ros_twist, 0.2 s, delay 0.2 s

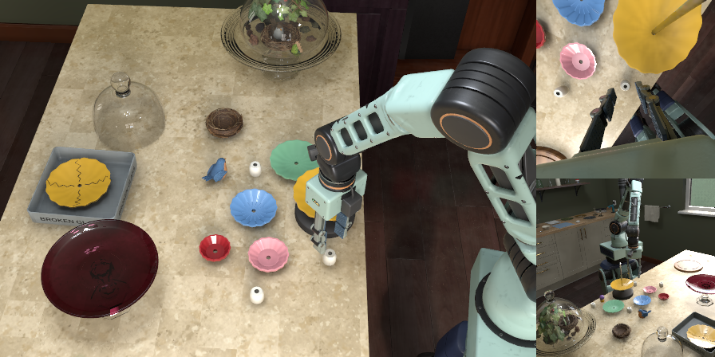R 366 -126 86, 0 -3 -100, -59 -81 3, 44. Base. Camera 304 623 1143, 16 -62 -77, -97 -24 0

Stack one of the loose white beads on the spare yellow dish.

twist: {linear: {x: 0.000, y: 0.000, z: 0.000}, angular: {x: 0.00, y: 0.00, z: 0.00}}
gripper: {position: 0.044}
cmd_vel: {linear: {x: 0.000, y: 0.000}, angular: {z: 0.00}}
